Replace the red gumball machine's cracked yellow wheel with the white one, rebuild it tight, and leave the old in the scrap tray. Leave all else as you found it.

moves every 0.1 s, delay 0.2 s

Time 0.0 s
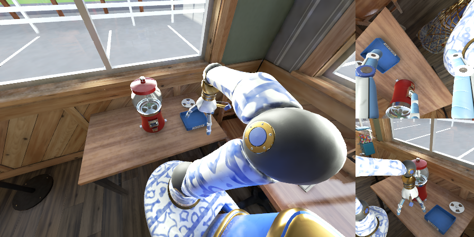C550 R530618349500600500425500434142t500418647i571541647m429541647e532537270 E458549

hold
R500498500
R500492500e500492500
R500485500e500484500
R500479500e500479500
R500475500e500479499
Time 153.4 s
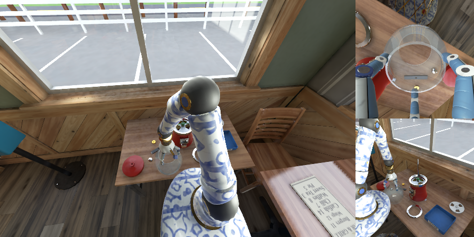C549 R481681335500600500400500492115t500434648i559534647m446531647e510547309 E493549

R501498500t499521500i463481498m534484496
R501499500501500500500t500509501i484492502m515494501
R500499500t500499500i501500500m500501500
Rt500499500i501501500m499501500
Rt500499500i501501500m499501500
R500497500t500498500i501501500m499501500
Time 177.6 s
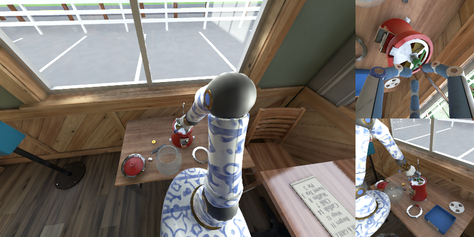C549 R509659378490584553484446583033t500485633i526515641m474515641e523540299 E493549

Rm494503502
hold
hold
hold
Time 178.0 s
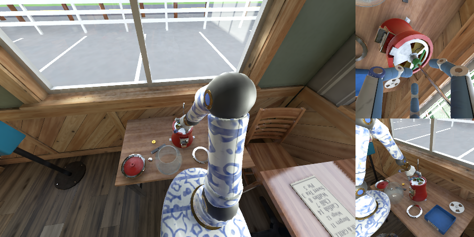C549 R509659378490584553484446583051t500486633i538522646m462521646e523540299 E493549

hold
R499503506
R498507513
R497513516501500500500
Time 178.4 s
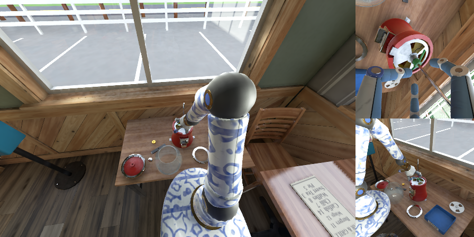C549 R508659379490584553484446582053t500486633i538522646m461522646e523540300 E493549

R497516516
R498517510
R499516505
R499511504
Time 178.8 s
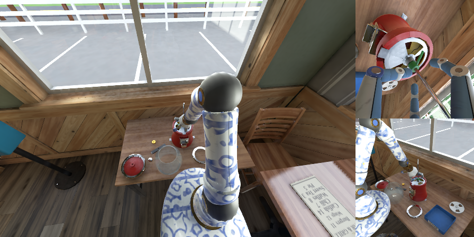C549 R507665385490584554484445582053t500486633i538522646m461522646e521544307 E493549

R499506505
R499503504
hold
hold
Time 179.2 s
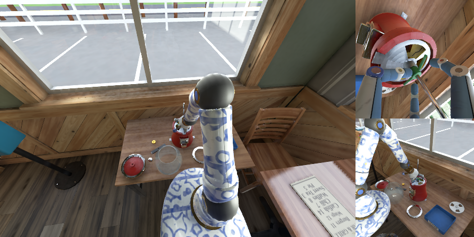C549 R507670387490584554484445582053t500486633i538522646m461522646e519547312 E493549

hold
hold
Ri487493501m513493501
Ri491495504m509495504
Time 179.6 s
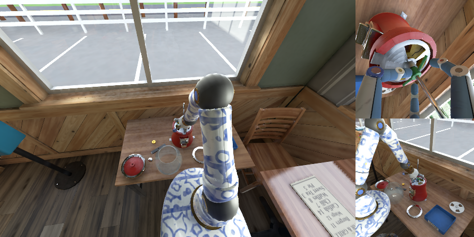C549 R507670387490583554484445582053t500486633i538522646m461522646e519547313 E493549

Ri491495503m509495503
Ri491495502m509495502
Ri488493500m512493500
Ri488493499m513493499
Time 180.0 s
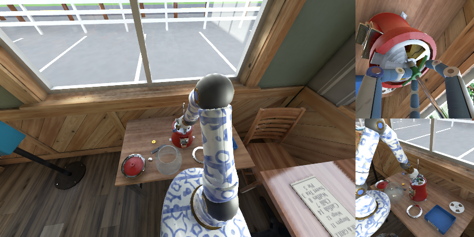C549 R507670387490583554484445582039t500485633i529517650m470517650e519547313 E493549

Ri487492498m514492498
Ri486492497m514492497
hold
Ri486492495m513493496
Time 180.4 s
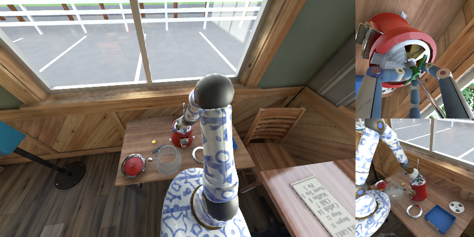C549 R507670387490583554484445582020t500485633i517510649m483510649e519547313 E493549

Ri484491494m516491494
Rm515492493
R500499500i485493493
R500492500
R500482500t500502499
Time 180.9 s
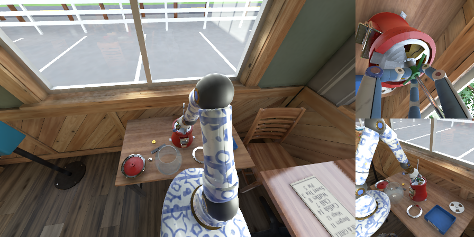C549 R507669388490583554484445582013t500484633i513506650m487506650e519547313 E493549

R500469500
R501459500
R501452500
R500450500
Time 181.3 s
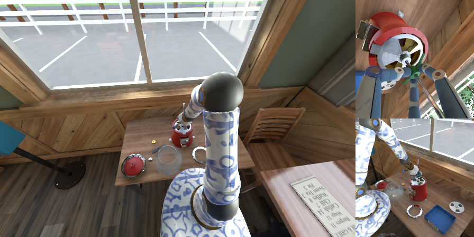C549 R507662388490583554484445582013t500483633i512505650m487505650e521543307 E493549

R500450500
R500450500
R500454501
R500461501
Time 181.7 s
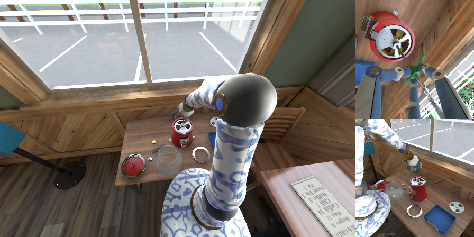C549 R507638388490583554484445582013t500483633i512505650m487505650e526536292 E493549

R499473500
R499484500
R500493501
hold
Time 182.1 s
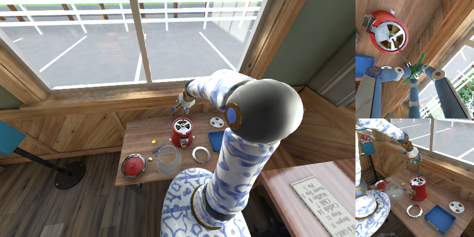C549 R507623388490583554485445582013t500483633i512505650m487505650e528534283 E493549

hold
R500500500
R500498500
R500492500
R500485500
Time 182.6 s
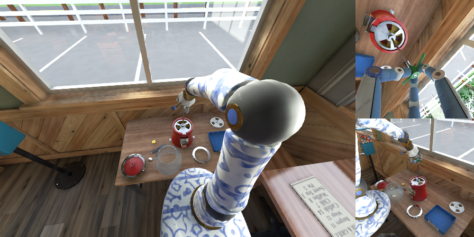C549 R507622388490583554485445582013t500483633i512505650m487505650e528534282 E493549

R500478500
R498474502
R493477505500499500500
R487484508500497500500
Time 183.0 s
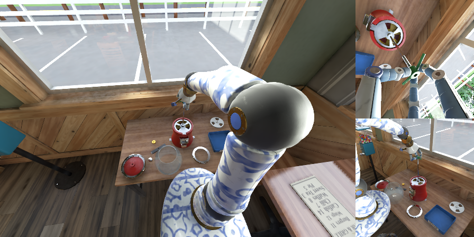C549 R507616388490583554485445582013t500483633i512505650m487505650e528533280 E493549

R479497513500496500500
R472508517500495501500
R467519520500494501500
R464526521500494500500
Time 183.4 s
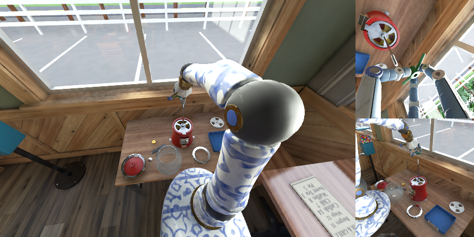C549 R500610392488584553481445581013t500483633i512505650m487505650e527534282 E493549

R464530521500494500500
R463532519501494500500
R464534516501494501500
R464534513501494501500
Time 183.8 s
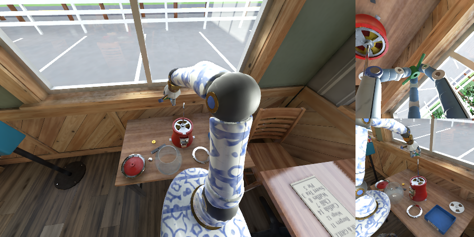C549 R484621401483584551474446580013t500483633i512505650m487505650e523538297 E493549

R465536510501494500500
R465537507500494500500
R466538503500495501500
R469540500501495501500
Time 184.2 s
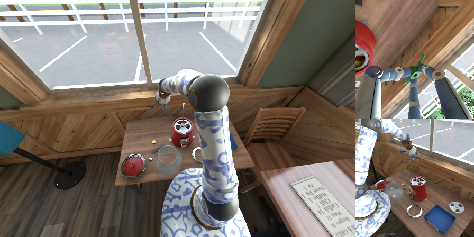C549 R468637407478584550466445577013t500483633i512505650m487505650e515546310 E493549

R473543498501495500500
R478546498500496500500
R483548498500497501500
R487550498
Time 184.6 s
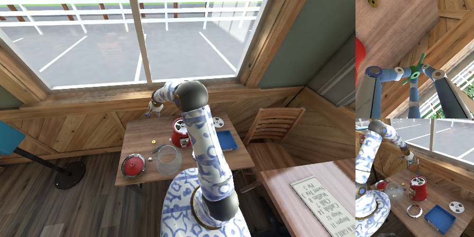C549 R455655407475584548461445574013t500483633i512505650m487505650e506555319 E493549

R490551498501498500500
R492551498
R495551500500499500500
R496551499
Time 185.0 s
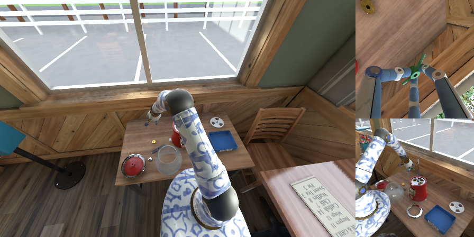C549 R449677407473584548458445573013t500483633i512505650m487505650e498567326 E493549

R498551499
R499551499
R499544500
R500536500
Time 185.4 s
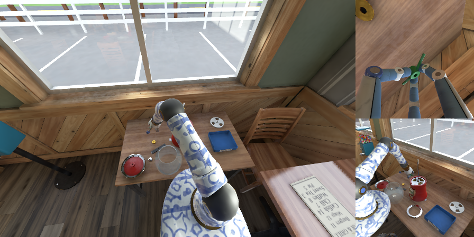C549 R447700407472584547458445572013t500483633i512505650m487505650e491583332 E493549

R501525500
R501517499
R501508499
R500502500
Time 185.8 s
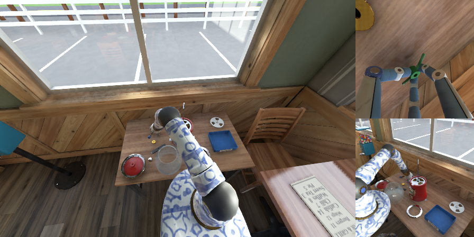C549 R447715407472584547458445572013t500483633i512505650m487505650e487596335 E493549

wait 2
R500500500
R500502500
R500504500
R500504500
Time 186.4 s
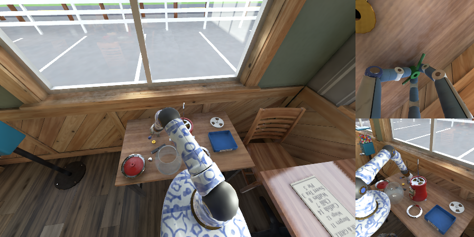C549 R447716407472584547458445572013t500483633i512505650m487505650e487597335 E493549

R500503500
R500503500
R500500500
hold
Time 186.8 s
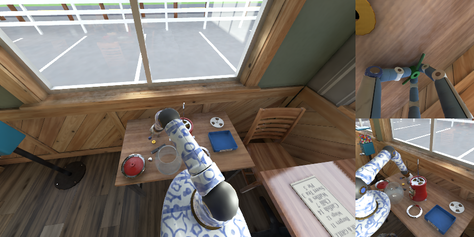C549 R447718407472584547458445572013t500483633i512505650m487505650e487599336 E493549

hold
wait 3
Rt500499500i511507501m489507501
Rt500499500i509505499m491505499
Rt500500501i509505499m491505499
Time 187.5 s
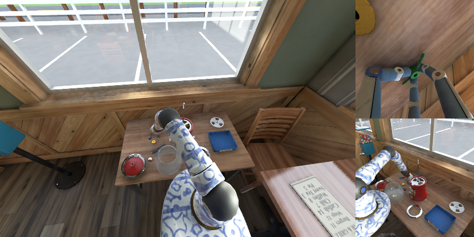C549 R447718407472584547458445572013t500483633i512505650m487505650e487599336 E493549

R500499500t500501500i510505499m490506499
Ri510507499m489507499
Ri510507499m489508499
Ri511508499m490508499
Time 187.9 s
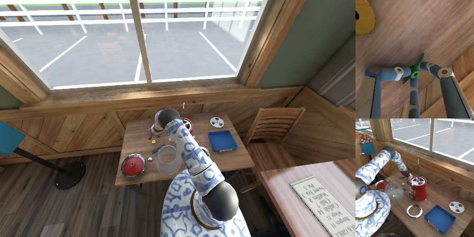C549 R447718407472584547458445572028t500483634i522511649m478511649e487599336 E493549

Ri508505499
Ri505503499m496503499
hold
Ri501501499
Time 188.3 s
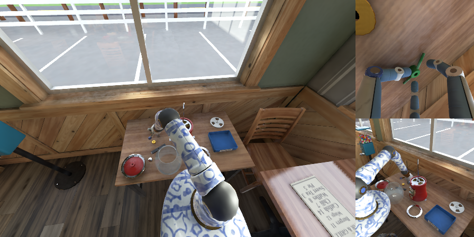C549 R447717407472584547458445572047t500483633i534519648m466519648e487599336 E493549

hold
R500499499t500484505i500500496m500500496
R502494497t500484502i495497490m504497490
R503486495t500491498i492495487m508496487
R503478495i491495490m508495490
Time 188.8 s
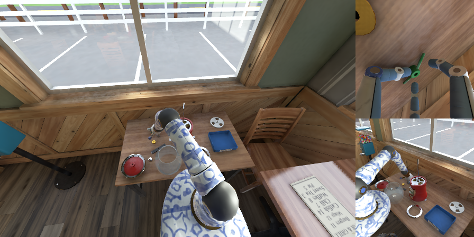C549 R447717407472584547458445572051t500481635i536520646m465520646e487599336 E493549

R502471497t500503497i491495494m509495494
R503461496i491495498m509495498
R506454494t500502500i490495499m509495499
R511451489t500503500i490494500m510494500
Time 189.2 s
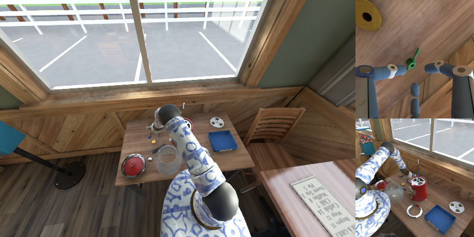C549 R448710405472583548458445572044t500472633i527515634m473516634e488590334 E493549

R516453485500501499500t500505500i495497500m504497500
R521457481t500509500i495497500m504497500
R525462476500502500500t500501499i497498498m503498498
R529469472499503500500t500507495i488493492m512493492
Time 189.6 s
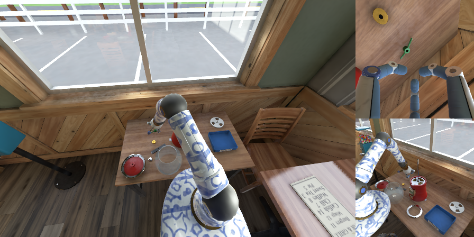C549 R453688400473583548458445572024t500475633i515509633m484509633e493571326 E493549

R533474468499503500500t500503500i499500500m502499500
R536480466500503500500t500504501
R537484466500504499500t500502503
R538485468499505499500t500503499i497498498m504498498
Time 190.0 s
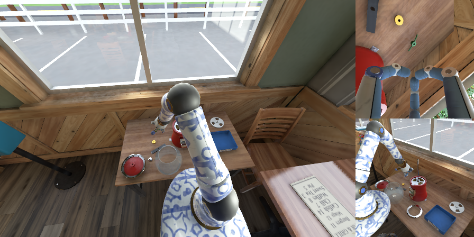C549 R465674388474583549461445574008t500482630i508504629m492504629e502555316 E493549

R539484470499505499500t500509494i487492490m513493490
R542482476499506500500t500501500i501501501m499501501
R543480482499508500500
R540478494500509499500
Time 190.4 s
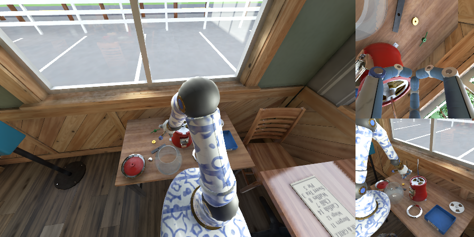C549 R481667374477583551466445576004t500487631i507504629m493504629e509544304 E493549

R535478506500510499500
R531483515499510500500
R529490519499509500500i501500500
R522502516500506500500
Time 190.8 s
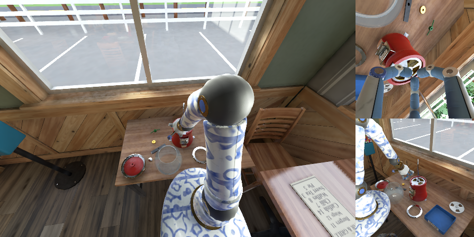C549 R498657370484583553475444579012t500486632i512507633m488507632e519538294 E493549

R514513510500504499500
R508518506
R503517502
R501511500
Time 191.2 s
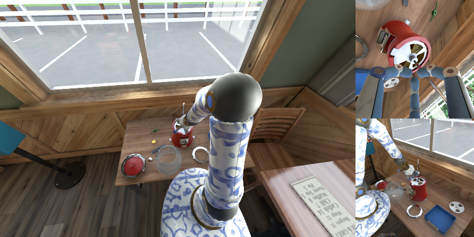C549 R508658377489584554484445582012t500486632i512507633m488507633e522539297 E493549

hold
hold
hold
Ri504502506m496502506
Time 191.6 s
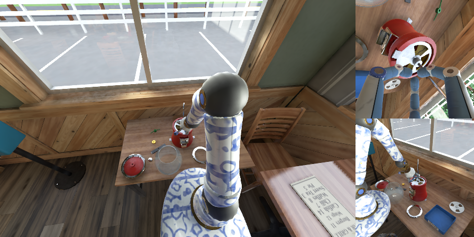C549 R509663377490584554484445582012t500486632i512507633m488507633e520541302 E493549

Ri517510508m482510508
Ri518510508m482510508
Ri517510506m483510506
Ri511506505m489507505
Ri508505504m492505504
